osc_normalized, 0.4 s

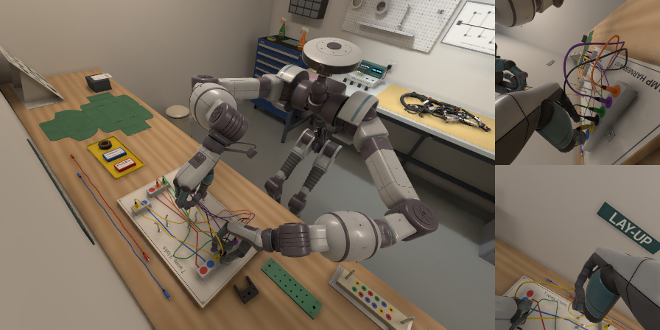R 914 59 252, 14 0 -99, 99 -1 14, 0, tips 23 50 134, 28 64 136, 9 56 78. L 899 164 86, 63 -22 -74, 0 96 -28, 10, tips 22 -36 153, 23 -79 154, 9 -54 88. Base. Camera 1136 402 777, -59 -45 -67, -68 73 11

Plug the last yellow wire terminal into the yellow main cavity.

[0.000, 0.000, 0.000, 0.000, 0.000, 0.000, 0.99, 0.000, 0.000, 0.000, 0.000, 0.000, 0.000, 0.000, 0.000, 0.000, -0.111, -0.003, 0.187, 0.263, 0.191, -0.028, 0.84, -0.011, -0.020, 0.001, 0.002, 0.013, 0.007, 0.000, -0.004, 0.024, 0.000, 0.000, 0.000]
